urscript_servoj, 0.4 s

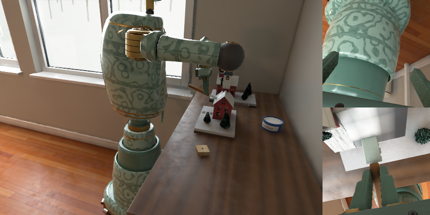R joints 93 20 -94 125 -139 112 84, 344 -41 980, 14 -3 -99, -26 -97 0, 13. L joints -42 18 14 93 -136 78 -149, 44 292 626, -1 -58 -82, 100 0 -1, 110. Torso joints 339. Base. Camera 204 -1008 1323, -7 91 -41, 100 9 1
servoj([1.6299, 0.3427, -1.6334, 2.1813, -2.4265, 1.9582, 1.4632]) # right
rq_move(225) # right
servoj([-0.7410, 0.3058, 0.2395, 1.6251, -2.3653, 1.3581, -2.5975]) # left
rq_move(0) # left
set_torso([0.339])
set_base([0.000, 0.000, 0.0000])

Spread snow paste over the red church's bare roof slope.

servoj([1.6258, 0.3141, -1.6336, 2.1521, -2.4277, 1.9546, 1.4635]) # right
rq_move(254) # right
servoj([-0.7409, 0.3059, 0.2394, 1.6258, -2.3660, 1.3585, -2.5965]) # left
